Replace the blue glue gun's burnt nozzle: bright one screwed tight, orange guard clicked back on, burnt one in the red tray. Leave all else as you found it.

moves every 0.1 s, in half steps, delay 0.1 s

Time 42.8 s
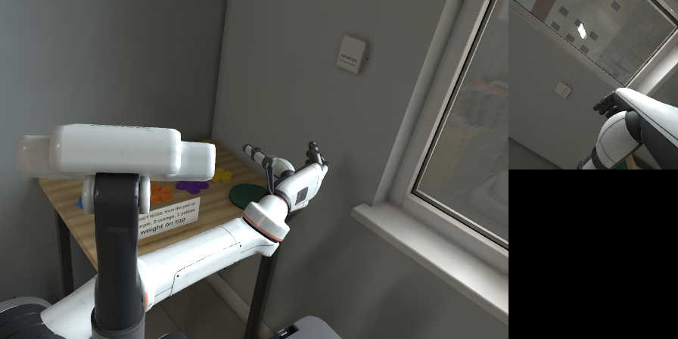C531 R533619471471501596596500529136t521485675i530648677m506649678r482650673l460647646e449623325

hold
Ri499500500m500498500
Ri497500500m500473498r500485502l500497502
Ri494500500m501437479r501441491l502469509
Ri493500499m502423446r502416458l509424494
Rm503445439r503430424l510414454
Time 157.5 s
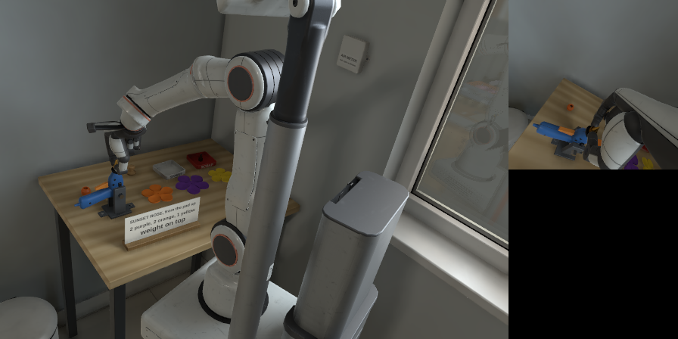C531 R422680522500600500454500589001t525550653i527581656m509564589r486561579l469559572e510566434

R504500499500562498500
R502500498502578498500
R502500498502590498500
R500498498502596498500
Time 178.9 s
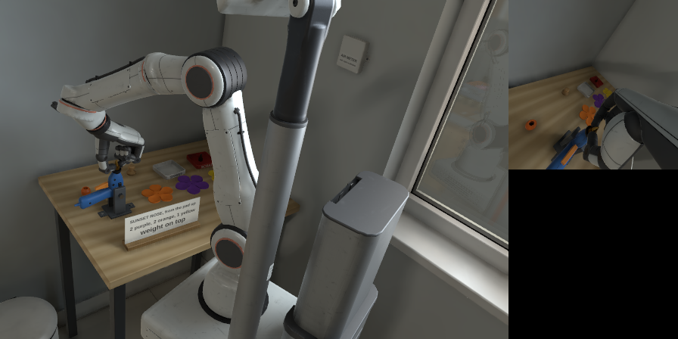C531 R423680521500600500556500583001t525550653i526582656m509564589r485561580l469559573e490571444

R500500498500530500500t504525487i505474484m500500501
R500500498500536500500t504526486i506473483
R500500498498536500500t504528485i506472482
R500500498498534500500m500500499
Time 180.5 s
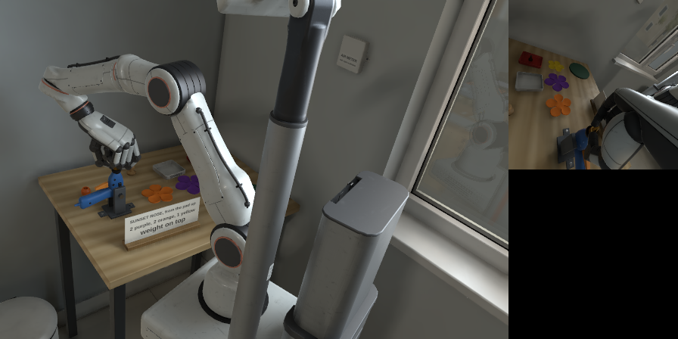C531 R422680520501600500600499496000t523551654i526582657m509564589r485561580l469559573e470586460

R500504498498536502500
R500504500498536502500
R500504498500536502500
R500504498500536502500
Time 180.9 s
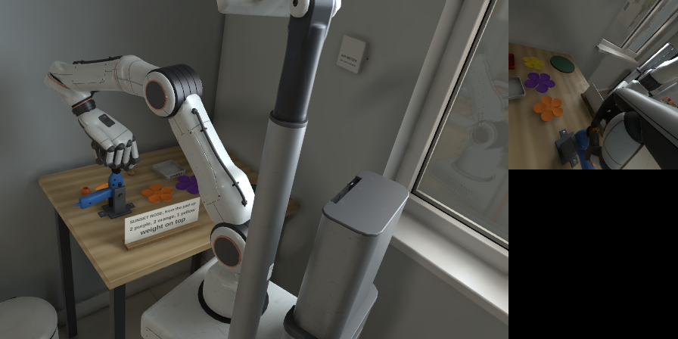C531 R422680521501600500596499473001t521551654i526582657m509564589r485561580l469559573e468589465

R499504496498534502500
R499504496498522502500t511528485i506471481
hold
hold
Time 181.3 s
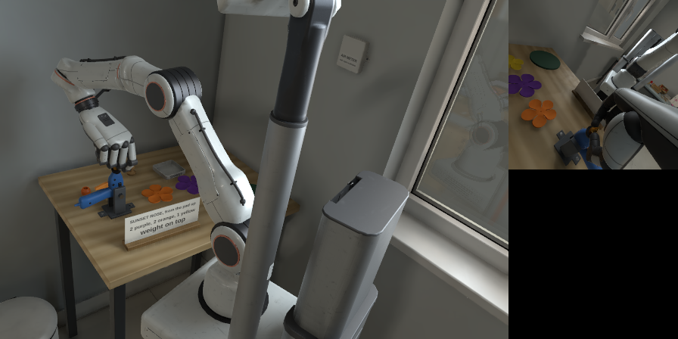C531 R422680520500600500588500452000t519551654i526582656m509564589r485561580l469559573e467592468

R502504500500500500500
R502504500
R502504500500502500500
R502504500500514500500
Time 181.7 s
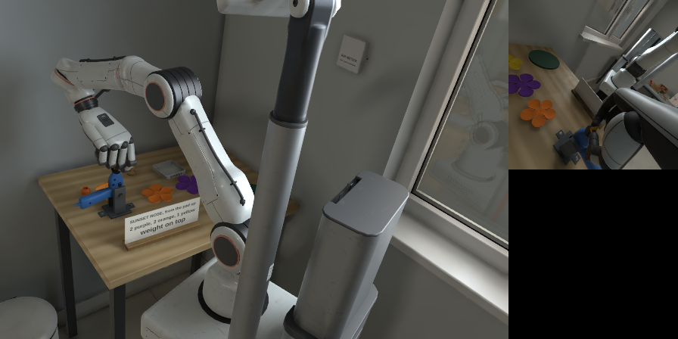C531 R421680520500600500588500452000t521551654i526581656m509564589r485561580l469559573e467592468

R502504500500526500500
R502504502498530502500
R502504502498532502500
R502504502500532500500
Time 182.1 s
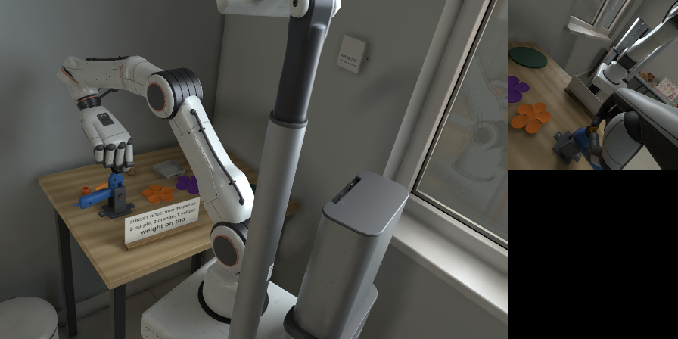C531 R421680520500600500577499436000t520551654i526581656m509564589r485561580l469559573e468593471

R502504500500534500500t512528485i506473482
R502504500500534502500
R502504502500532502500
R502504502500520502500
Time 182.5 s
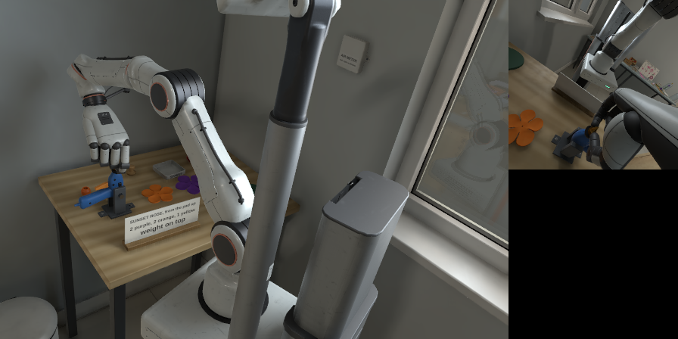C531 R421680520500600500559499420000t519551654i526581656m509564589r485561580l469559573e469594474

hold
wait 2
Rt509522489i504479487
R508504503t503508497i501492496
Rt500499500i499500500
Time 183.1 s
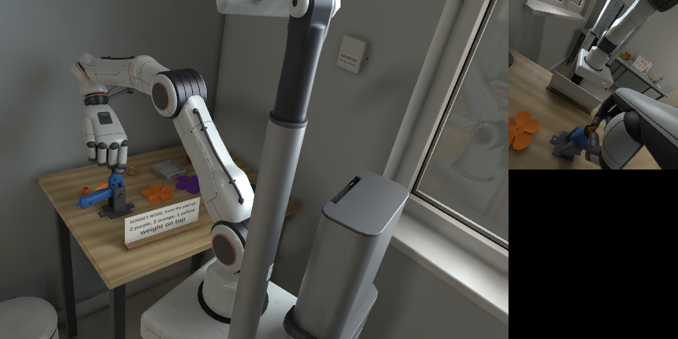C531 R420680520500600500555500416000t521552654i526581656m509564589r485561580l469559573e470594474

Rt499498500i499501500
Rt500498500i500502500
R506502503t501498500i500502500
Rt501495500i499507500m500499503r500499502l500499502
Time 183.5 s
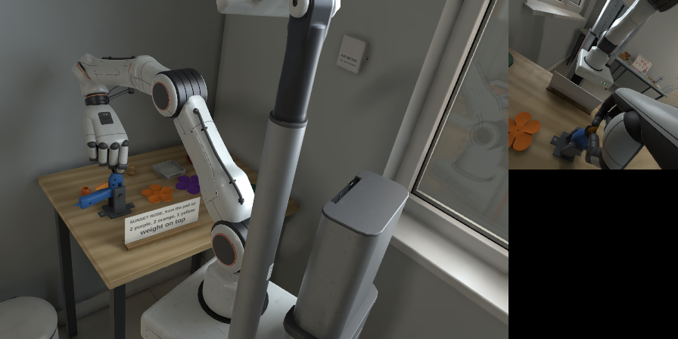C531 R421680520500600500554500416003t520549654i526583656m509564589r485561580l469559573e470594474

Rt503487500i498514501m500499508r500500505l500500504
Rt502483502i497521500m500497511r500499506l501497507
Rt502485500i498515500m500498510r501495506l501499504
Rt501495500i499505500m500500508r500496506l502497505
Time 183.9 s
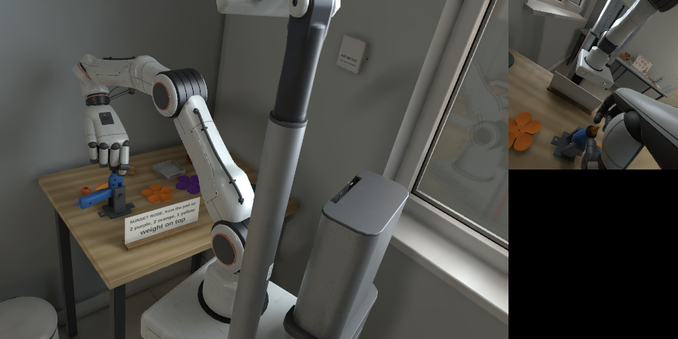C531 R421680520500600499555500416025t522534655i523600656m509561598r486560585l469557578e470594475

Ri500498501r500499506l501498504
Rm499501503r500501505l501498504
Rt500501500i500498500r500500503
Rm500500501r500500502l500500502
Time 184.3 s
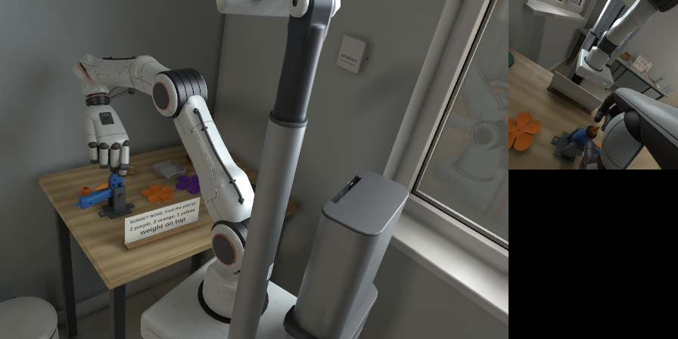C531 R421680520500600499555500416028t523532655i523601657m508562605r486557593l470555583e470594475

R500494498
R500490498
R502478500
R502466500
R502456502500494500500
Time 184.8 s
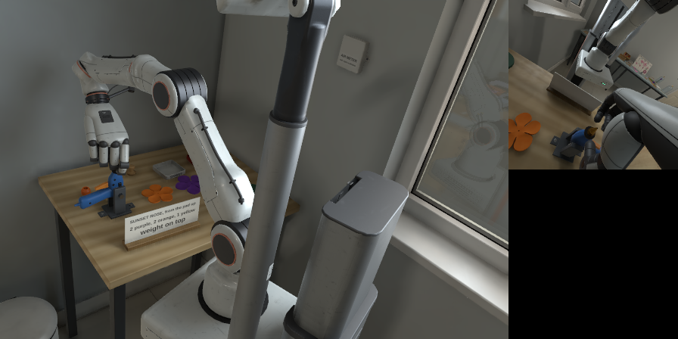C531 R421679520500600499555500416028t523533655i523600656m509562605r486557594l469555585e470594474

R501454506500488500500
R501470516500478500500
R501492529500468498500
R498506532500464498500
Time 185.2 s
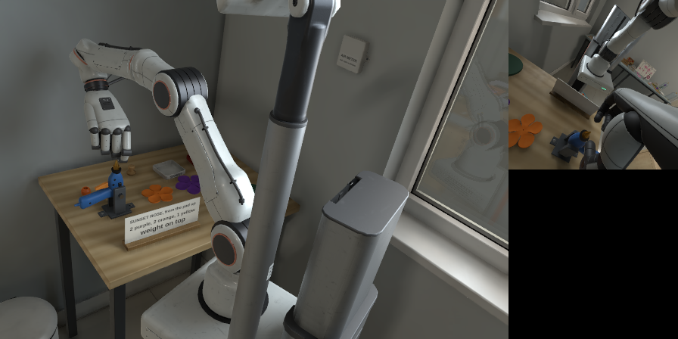C531 R421669523499600500562500422028t523533655i523600656m509562605r486557594l469555585e470593474

R496510532500464498500
R495512532500464500500
R493516529502464500500
R493518527502466500500
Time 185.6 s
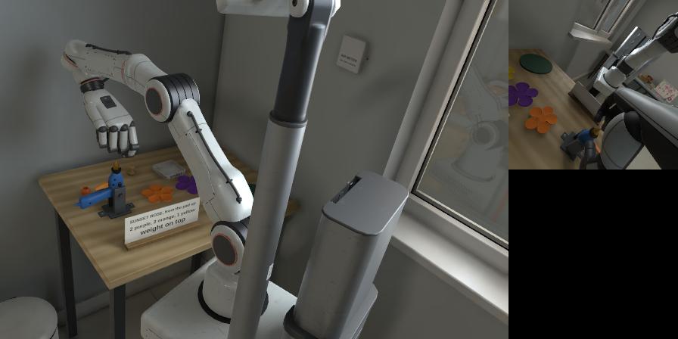C531 R420671530500600499581499442028t523533655i523600656m509562605r486557594l469555585e466598476

R489518527502466500500
R488520524502464500500
R486522522502464500500
R484522520502464500500
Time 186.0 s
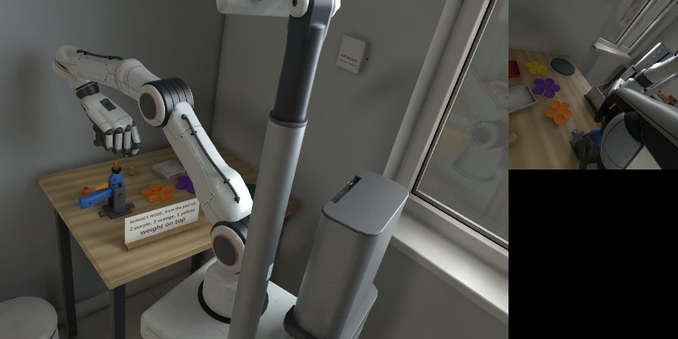C531 R418675535500600499593499462028t523533655i523600656m509562605r486557594l469555585e462601475

R483522515502466500500
R481524513502466500500
R481524513502466502500
R480526509502464502500
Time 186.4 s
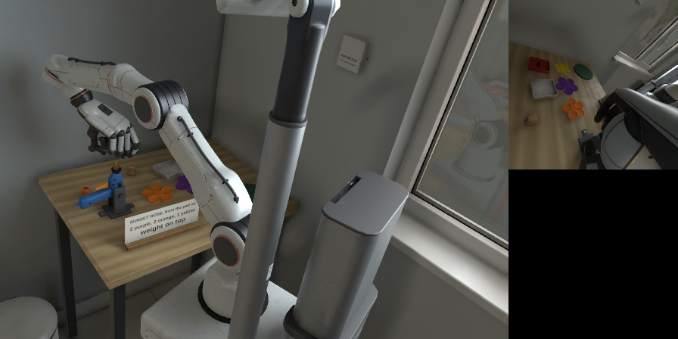C531 R414681540501600499600499492028t523533655i523600656m509562605r486557594l469555585e460603474

R479524506502464502500
R477524504502466502500
R477524502502466502500
R478524500502464500500
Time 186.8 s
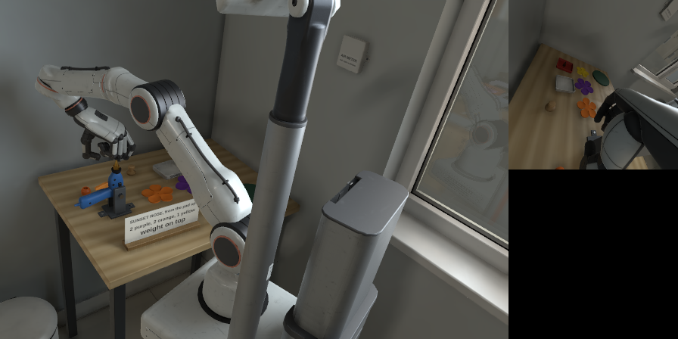C531 R410686542500600499599500516028t523533655i523600656m509562605r486557594l469555585e459602471

R478522500502464500500
R478524498502464502500
R478524496500466502500
R479522494500466502500
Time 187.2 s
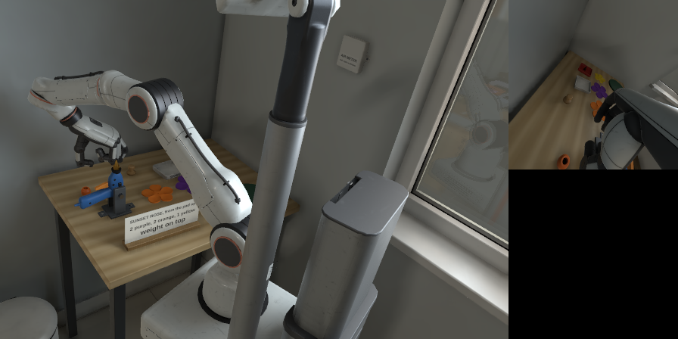C531 R404693542501600499589500545028t523533655i523600656m509562605r486557594l469555585e458599467

R477522494502464502500
R477524492502466502500
R479524490502466502500
R479524490500464502500
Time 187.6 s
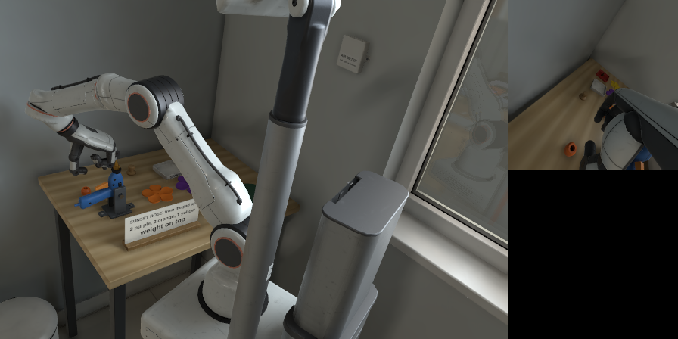C531 R399699541501600499574500567028t523533655i523600656m509562605r486557594l469555585e459597464

R482522489500466502500
R485524491502468502500
R489524492502472502500
R495522495500482502500
